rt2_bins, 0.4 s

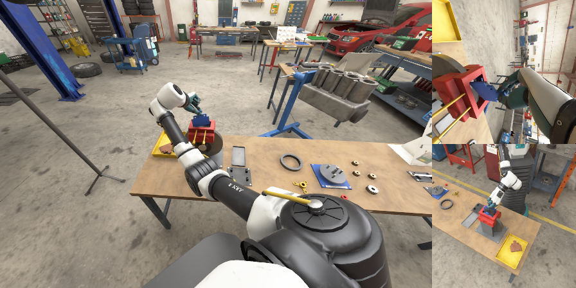R 621 -345 348, -18 -62 -76, 95 -31 2, 0, tips 16 39 124, 24 54 125, 7 54 125, -10 43 56, -22 42 51. Base. Head -35 44. Camera 65 -51 748, 57 -41 -71, -58 -81 1

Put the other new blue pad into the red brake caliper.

0 122 128 125 135 125 83 255 128 128 128 128 128 128 128 128 128 128 128 128 128 128 128 128 128 128 128 128
